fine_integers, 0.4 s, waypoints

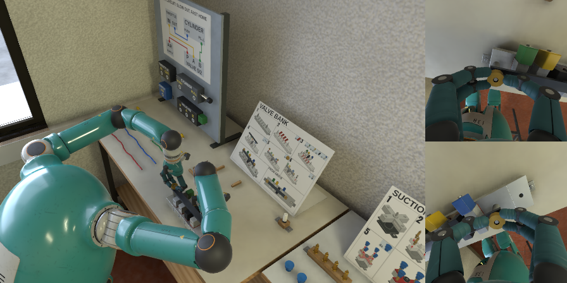R 345 -331 79, 0 -1 -100, -63 -78 1, 17, tips 0 -19 128, 12 13 130, -12 16 131. L 397 -128 79, 0 1 -100, -9 -100 -1, 17, tips 0 19 128, 12 -15 130, -12 -15 130. Base. Camera -255 -853 1048, 61 50 -61, 64 -77 1
34543,-33143,7933,29549,-10471,-9,1699,0,-1928,12844,1151,1315,13022,-1151,1647,13064,39721,-12816,7931,-31280,1410,-24,1674,0,1881,12847,1151,-1512,13029,-1152,-1494,13023,0,0,0

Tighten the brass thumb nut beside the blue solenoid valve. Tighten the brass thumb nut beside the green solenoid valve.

34402,-32905,7940,21768,-22620,31,204,0,-1485,12636,1152,954,12825,-1152,1033,12835,39620,-12841,7931,-27281,15403,15,211,0,1529,12708,1151,-1110,12871,-1151,-1081,12844,2,-13,1
